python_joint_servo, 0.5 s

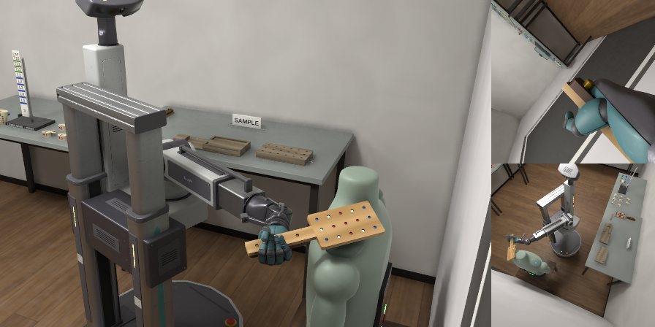R joints 99 92 105 -102 -45 -81, -232 -694 1057, -56 -39 73, -58 -45 -68, 0, tips 20 43 115, 17 32 72, 5 28 75, -5 29 66, -16 32 92. Torso joints 465. Base. Camera -989 -1329 1673, 67 62 -40, 69 -73 2
arm.servo_j([1.733, 1.608, 0.105, -1.786, -0.785, -1.422])
arm.gripper.move(0.000)
arm.move_thumb(0.020, 0.043, 0.115)
arm.move_index(0.017, 0.032, 0.072)
arm.move_middle(0.005, 0.028, 0.075)
arm.move_ring(-0.005, 0.029, 0.066)
arm.move_little(-0.016, 0.032, 0.092)
torso.move(0.465)
base.move(0.000, 0.000, 0.000)

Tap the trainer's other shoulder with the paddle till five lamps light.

arm.servo_j([1.732, 1.682, 0.101, -1.663, -0.803, -1.485])
arm.move_thumb(0.020, 0.044, 0.115)
arm.move_index(0.022, 0.030, 0.078)
arm.move_middle(0.005, 0.028, 0.074)
arm.move_ring(-0.005, 0.030, 0.063)
arm.move_little(-0.016, 0.033, 0.092)
